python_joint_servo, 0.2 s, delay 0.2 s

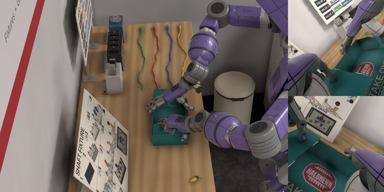R joints 112 15 -110 97 46 -57 91, 527 73 41, -1 12 -99, 98 21 2, 96, tips 16 -37 105, 27 143 97, 5 145 109, -17 145 97. L joints -52 112 49 119 28 -24 66, 506 211 69, 23 -11 -97, -86 43 -26, 49, tips 15 -5 124, 15 -94 125, 6 -44 74, -10 -40 66. Torso joints 456. Base. Camera 334 1499 1498, 16 -71 -68, -99 -16 -6
right.servo_j([1.960, 0.270, -1.913, 1.686, 0.810, -0.997, 1.583])
right.gripper.move(0.096)
right.move_thumb(0.016, -0.037, 0.105)
right.move_index(0.027, 0.143, 0.097)
right.move_middle(0.005, 0.145, 0.109)
right.move_ring(-0.017, 0.145, 0.097)
left.servo_j([-0.905, 1.960, 0.860, 2.071, 0.497, -0.415, 1.158])
left.gripper.move(0.049)
left.move_thumb(0.015, -0.005, 0.124)
left.move_index(0.015, -0.094, 0.125)
left.move_middle(0.006, -0.044, 0.074)
left.move_ring(-0.010, -0.040, 0.066)
torso.move(0.456)
base.move(0.000, 0.000, 0.000)

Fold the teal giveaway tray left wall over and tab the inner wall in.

right.servo_j([1.912, 0.267, -1.941, 1.682, 0.687, -0.994, 1.650])
right.move_thumb(0.015, -0.037, 0.106)
right.move_index(0.026, 0.143, 0.097)
right.move_middle(0.006, 0.144, 0.110)
left.servo_j([-0.658, 2.294, 0.514, 1.922, 1.066, -0.262, 0.847])
left.gripper.move(0.048)
left.move_thumb(0.014, -0.005, 0.124)
left.move_index(0.016, -0.093, 0.125)
left.move_ring(-0.010, -0.040, 0.065)
torso.move(0.458)
